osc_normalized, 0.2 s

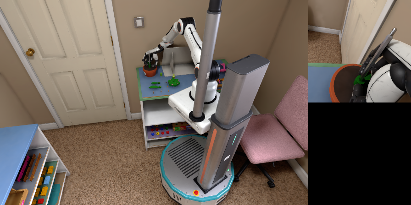R 764 -19 843, -11 25 -96, 80 60 6, 11, tips 25 44 154, 25 88 156, 9 64 89, -15 61 79, -31 59 72. Base. Camera -574 730 1766, 64 -37 -67, -53 -85 -4

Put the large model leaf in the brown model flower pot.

[0.000, 0.000, 0.000, 0.000, 0.000, 0.000, 0.81, 0.000, 0.000, 0.000, -0.003, 0.007, 0.000, 0.000, -0.004, 0.035, 0.005, -0.022, 0.024, -0.002, -0.010, 0.026, 0.000, 0.000, 0.000]
